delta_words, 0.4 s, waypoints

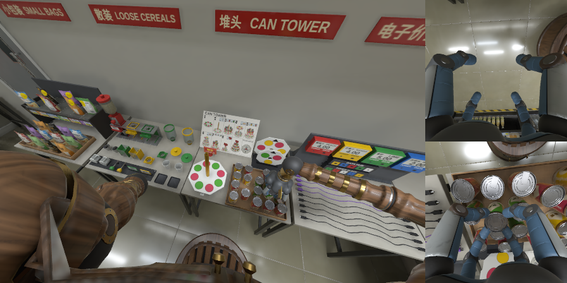R 345 816 316, 0 100 0, -40 0 92, 45, tips 0 -33 178, 33 0 177, 0 32 177, -32 0 177. L -750 907 144, 0 100 0, 89 0 45, 120, tips 0 70 179, 69 0 179, 0 -69 179, -69 0 179. Base. Camera 934, 0 76 65, 100 0 0

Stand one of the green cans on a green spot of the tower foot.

R left 33 up 83 away 27 tipaway 0 close 14t500518491i474500487m500475487r525500487 L right 0 open 1t500500500i500500500m500500500r500500500 B500500500
